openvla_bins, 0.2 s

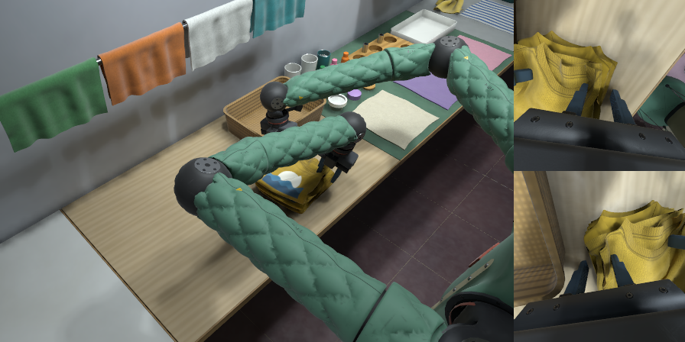R 82 -57 1415, 14 77 62, 80 29 -53, 42. L 216 9 1351, -17 60 78, 79 55 -26, 42. Base. Camera 1027, 2 -70 -71

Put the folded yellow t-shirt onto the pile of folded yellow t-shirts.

125 124 127 130 126 130 97 131 127 124 125 131 125 96 128 128 128
